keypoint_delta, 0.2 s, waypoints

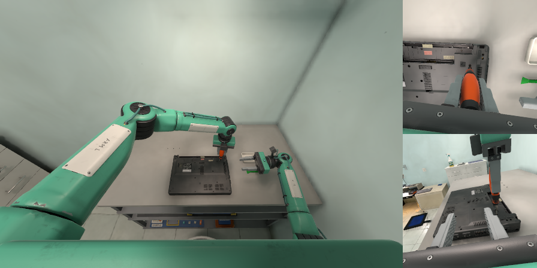R 226 640 390, -99 12 -1, -1 0 100, 50. L 116 631 459, -1 100 0, 99 1 -13, 26. Base. Head 0 46. Camera 759, 0 72 69, 100 0 0

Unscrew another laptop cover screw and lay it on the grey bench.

R500500500 L500499500470500494530500506 B500500500
